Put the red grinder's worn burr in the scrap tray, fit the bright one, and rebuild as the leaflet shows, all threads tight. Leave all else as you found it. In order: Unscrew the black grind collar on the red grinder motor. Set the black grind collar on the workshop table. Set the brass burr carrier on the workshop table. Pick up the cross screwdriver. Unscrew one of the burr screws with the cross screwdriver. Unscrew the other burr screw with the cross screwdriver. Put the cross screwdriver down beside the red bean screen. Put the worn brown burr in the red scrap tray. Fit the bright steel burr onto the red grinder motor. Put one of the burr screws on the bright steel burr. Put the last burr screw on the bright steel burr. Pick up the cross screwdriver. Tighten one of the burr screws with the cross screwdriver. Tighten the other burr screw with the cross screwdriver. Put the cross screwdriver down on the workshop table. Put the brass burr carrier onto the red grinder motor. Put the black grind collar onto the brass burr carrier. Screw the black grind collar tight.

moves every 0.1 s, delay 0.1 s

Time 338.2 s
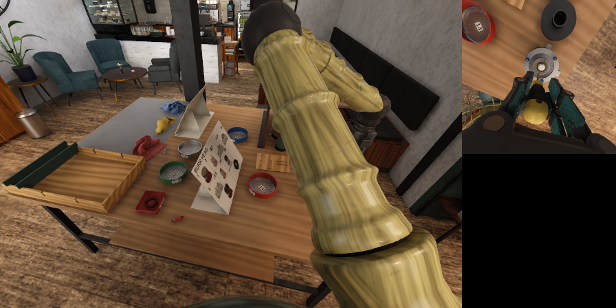C541 R621629397500600500600500506031e522514358 E484540

R495499496500444500500e517472487
R496499495500444500500e522471486
R496499495500444500500
R497499494500444500500
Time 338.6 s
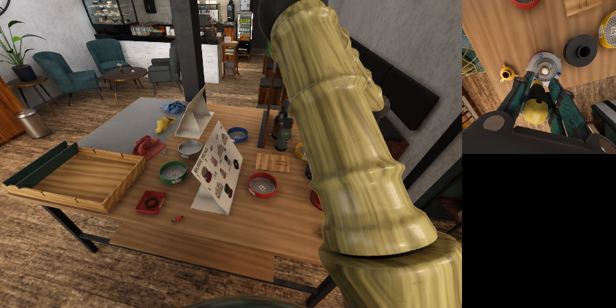C541 R619628396500600500571500571031e529502352 E484540

R498498494500444500500
R500499494500444500500e534474483
R502500494500444500500
R502500495500444500500
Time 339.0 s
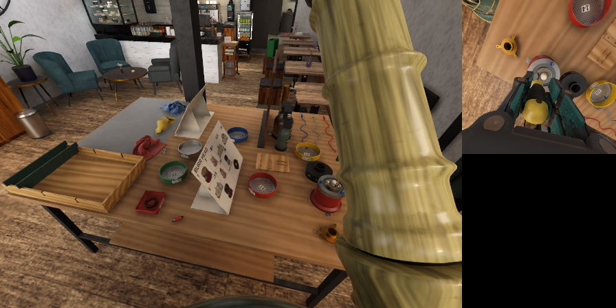C541 R618628394500600501494499600031e543489345 E484540

R503499495500444500500
R504498496500445500500
R504499497500445500500e542486481
R505499499500445500500e541490482
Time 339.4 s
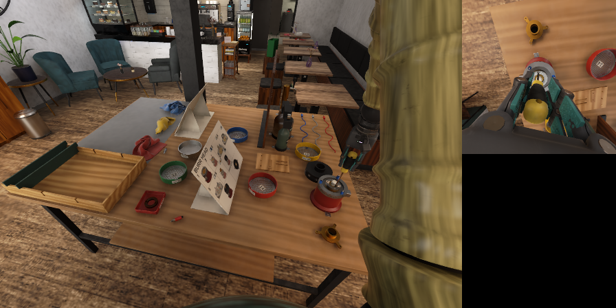C541 R620629392499600500415500553031e563480336 E484540

R505499500500445499500
R505499501501444500500
R505499502501444500500
R504500503500445500500
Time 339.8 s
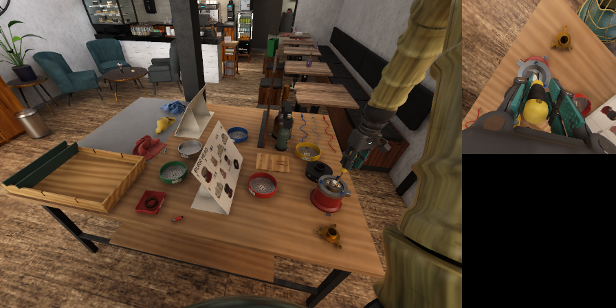C541 R623629391500600500404500472031e582477328 E484540

R503500504500445499500e539503484
R502499505501445500500e539505484
R501499505500445500500e540507484
R499499504500444500500e541510484
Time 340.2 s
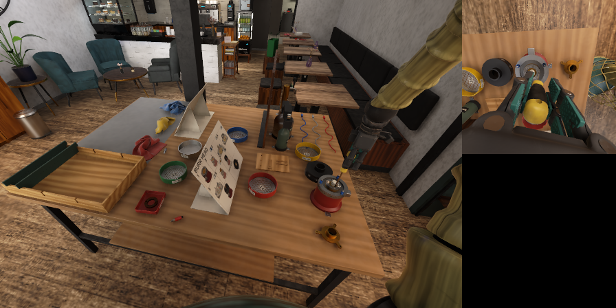C541 R624629393500600500448500415031e600477321 E484540

R499500505501445500500e541512483
R497500505501445500500e541514483
R496499504500444500500
R495499504500444500500
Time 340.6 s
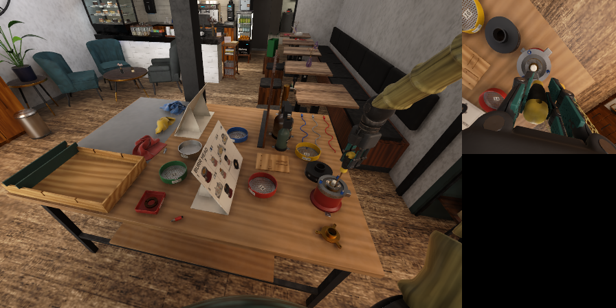C541 R624629395500600500539500408031e617483314 E484540

R495499503500445500500
R494500501501445500500
R494500501501448500500
R496501500500468500500
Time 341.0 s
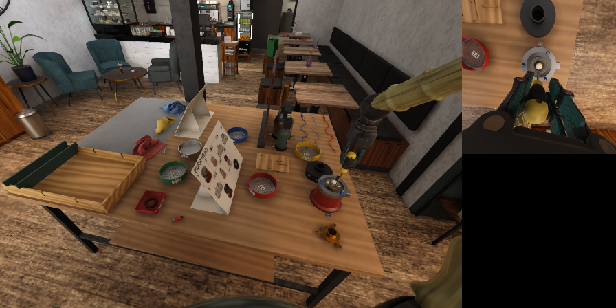C541 R622629397500600500595500468031e635492307 E484540

R498503500500489500500
R498504500
R498505499
R498503499500500500500
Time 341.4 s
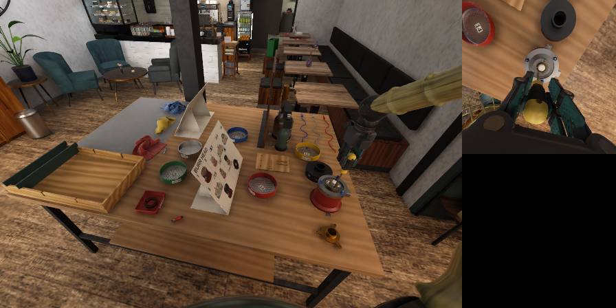C541 R621631397500600500600500496031e640496306 E484540

hold
hold
R502502499500523501500
R504501499500546501500
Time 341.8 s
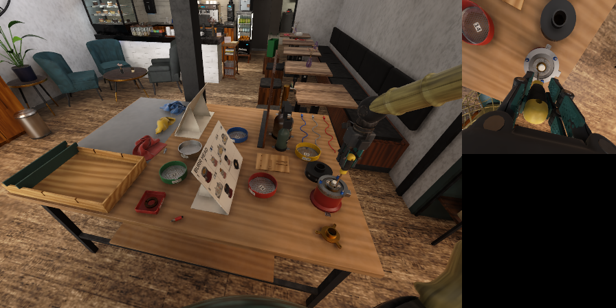C541 R621631397500600500600500497031e639496307 E484540

R504501498500555500500
R503501497499555499500
R503501496499556499500
R503501495499555500500
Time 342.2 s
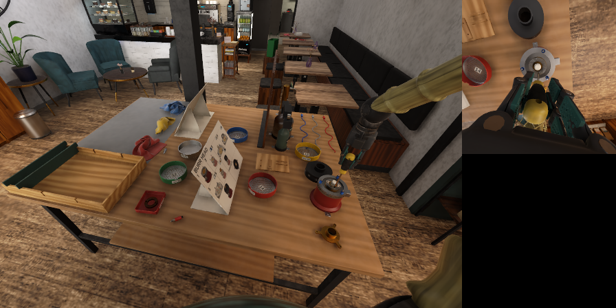C541 R623631397499600501571501430031e627488311 E484540

R502501495499555500500
R501501494499555500500
R499501494499555499500
R498501494498555499500e452491522
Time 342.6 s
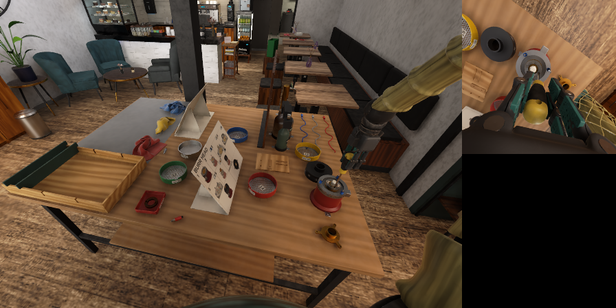C541 R624631395499600501496501400031e611481317 E484540

R497501494498554500500e452494523
R497501495498554500500e454496522
R496501495498555500500e454499522
R495501496498555500500e454502521
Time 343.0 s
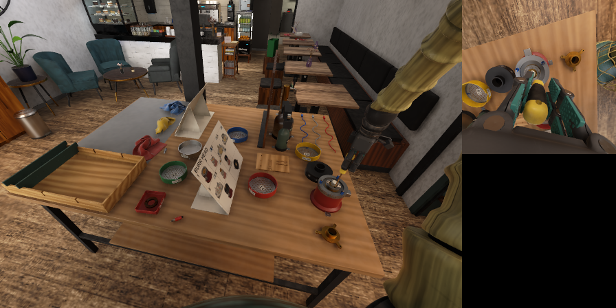C541 R624631392499600502424500435031e593478325 E484540

R493501497498554500500
R493501498498554500500
R493501499498554500500
R493501500498554500500
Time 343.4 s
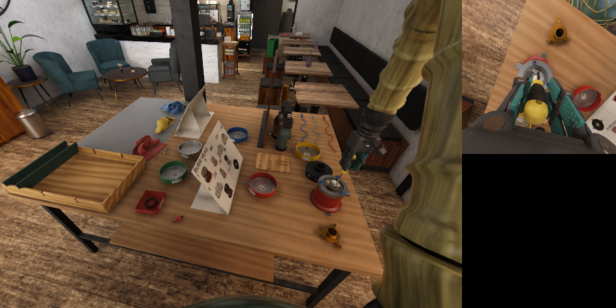C541 R622631391499600502401499512031e575478332 E484540

R493501502498554501500
R494501503498555501500e451521525
R495501504499555500500
R496501505499550500500
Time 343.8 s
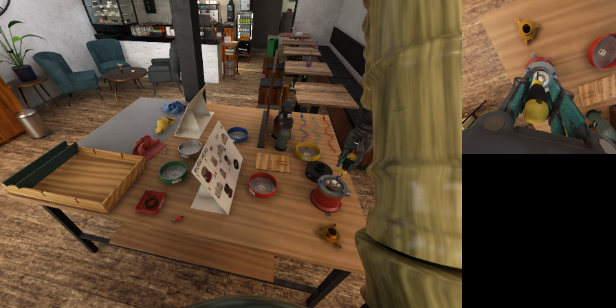C541 R619631392499600501441499581031e555484341 E484540

R498501503499532500500
hold
hold
hold
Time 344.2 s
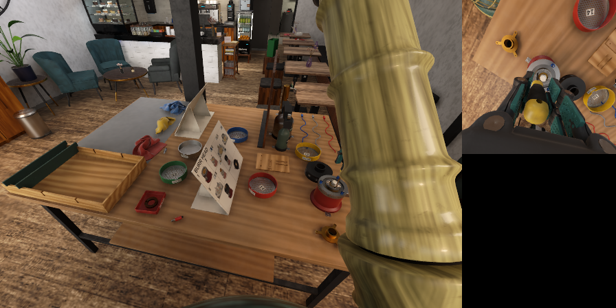C541 R619631394500600501486499599031e545490345 E484540

R499501502499514500500
R499501504499528500500e476519513
R499501505499533500500e474522514
R499502504499533500500
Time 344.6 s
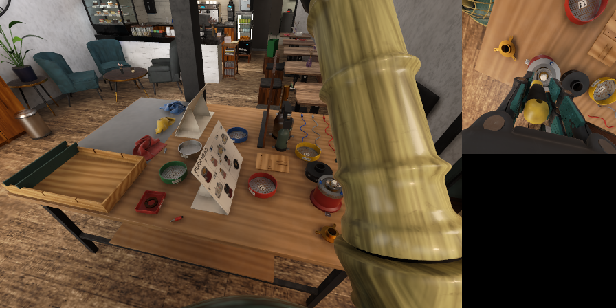C541 R618631395499600501507499600031e540493348 E484540

R501502503500533500500
R502502502500534500500
R502502502499534500500
R502502502499535500500e482522511
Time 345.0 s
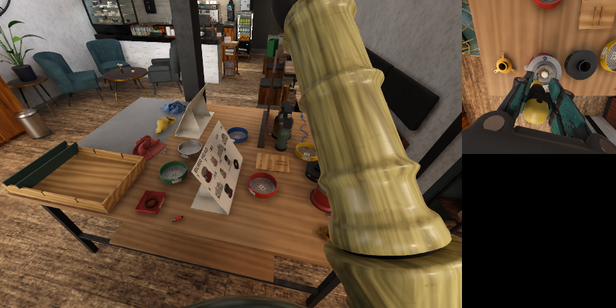C541 R619631396499600501553500585031e533501352 E484540

R502502502500535500500
R503502501500532500500
R502502500499521500500
hold
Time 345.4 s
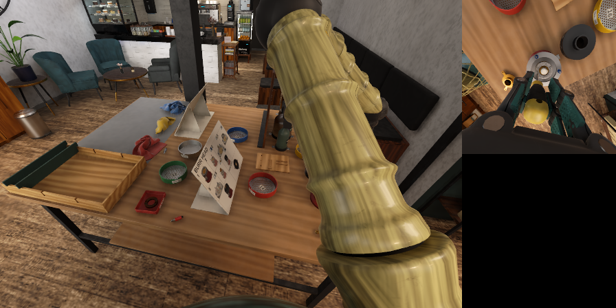C541 R620630397500600501587500550031e527508356 E484540

hold
hold
R500493499
R499483499500499500500
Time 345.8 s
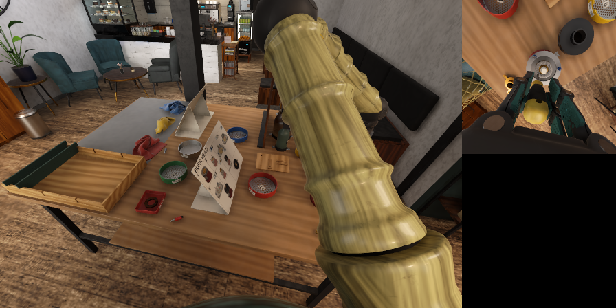C541 R620630398500600500590500544031e526509356 E484540

R497470498500489499500e490486489
R492461495500476497500e487478482
R484474491499463495500
R479485490498456495500
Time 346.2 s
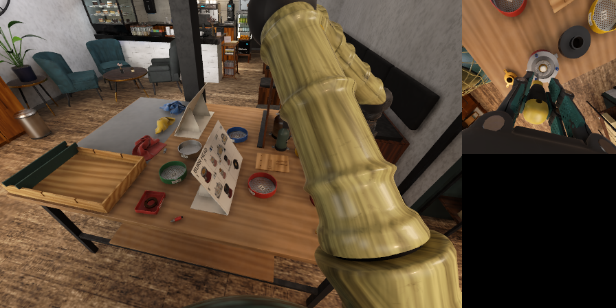C541 R619623397501600500584499554031e522503351 E484540

R477493489496454495500
R474496487495454496500e487477476
R471497485495454496500e488478476
R469499485495454496500
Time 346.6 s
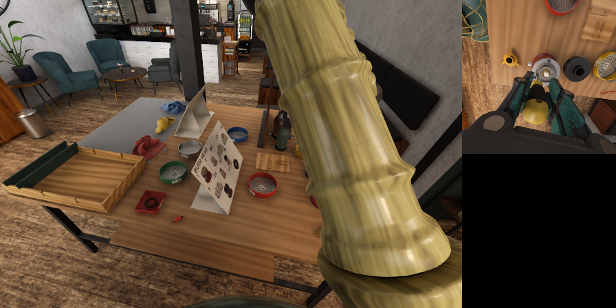C541 R609617392509600500525498597031e518492340 E484540

R470502485494454495500
R470504485493455496500
R468506484492455496500
R467507484491454496500e492486479
